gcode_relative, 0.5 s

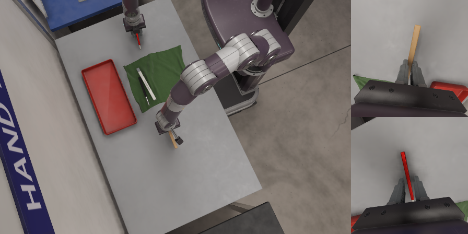R 424 -241 22, 1 1 -100, -99 13 -1, 26. L 460 271 73, -1 0 -100, 100 1 -1, 12. Base. Camera 514 528 1462, -7 -21 -98, -93 38 -1

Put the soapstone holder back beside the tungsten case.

T1 G91 G1 X0.0 Y-0.4 Z-5.6
T2 G91 G1 X0.0 Y0.0 Z0.0 A0.0 B0.0 C0.0 S0.0
